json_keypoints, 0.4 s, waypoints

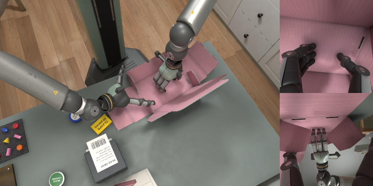R 462 -143 82, -5 91 -42, -100 -5 2, 126, tips 0 -86 139, 23 103 128, 0 104 128, -23 103 128. L 490 -5 20, 0 -1 -100, 2 100 -1, 53, tips 0 37 144, 23 -34 146, 0 -34 146, -23 -37 146. Base. Camera 769 -356 835, -34 24 -91, 58 81 0
{"right": {"points": [468.6, -251.7, 131.8, 535.4, -139.2, 80.5, 389.5, -146.2, 83.3], "thumb": [0.0, -85.7, 139.3], "index": [23.0, 103.4, 128.4], "middle": [0.0, 103.9, 127.7], "ring": [-23.0, 103.1, 128.3]}, "left": {"points": [489.9, -4.5, 139.6, 490.5, 31.0, 19.4, 489.1, -41.6, 19.9], "thumb": [0.0, 36.6, 144.2], "index": [23.0, -33.7, 145.8], "middle": [0.0, -33.8, 145.8], "ring": [-23.0, -37.1, 145.8]}, "base": [0.0, 0.0, 0.000]}

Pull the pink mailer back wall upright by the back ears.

{"right": {"points": [427.4, -236.3, 111.6, 514.0, -136.9, 63.1, 368.9, -120.6, 57.7], "thumb": [0.0, -84.7, 140.3], "index": [23.0, 103.7, 128.1], "middle": [0.0, 103.8, 127.8], "ring": [-23.0, 103.2, 128.2]}, "left": {"points": [491.0, -2.5, 128.1, 491.0, 32.8, 7.9, 490.0, -39.5, 8.4], "thumb": [0.0, 35.6, 145.2], "index": [23.0, -34.7, 146.6], "middle": [0.0, -34.7, 146.8], "ring": [-23.0, -37.1, 146.6]}, "base": [0.1, -0.1, 0.000]}
